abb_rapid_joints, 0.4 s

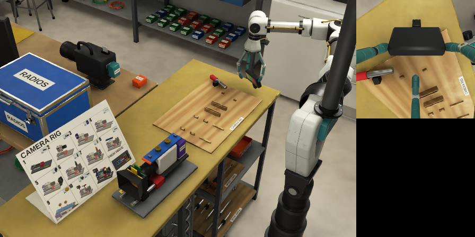R joints 114 77 -117 100 100 -83 -100, 499 -510 114, -1 11 -99, -52 85 10, 93, tips 0 -61 199, 55 33 200, -29 17 199. Torso joints 402. Base. Camera -245 1138 1300, 45 -63 -64, -81 -58 1
MoveAbsJ [114.1,77.4,-116.8,100.0,99.7,-83.3,-100.4], vmax, fine, tool0;
g_MoveTo 93.0;
Set_thumb [0.0,-60.7,199.3];
Set_index [54.6,33.4,199.7];
Set_middle [-29.4,16.8,198.7];
Set_torso [402.0];
Set_base [0.0,0.0,0.0];

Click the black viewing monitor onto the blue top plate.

MoveAbsJ [114.3,77.1,-116.6,99.9,99.9,-84.1,-100.2], vmax, fine, tool0;
g_MoveTo 78.2;
Set_thumb [0.0,-55.6,199.4];
Set_index [49.0,27.1,199.7];
Set_middle [-29.2,16.6,198.6];
Set_base [0.0,-0.2,0.0];
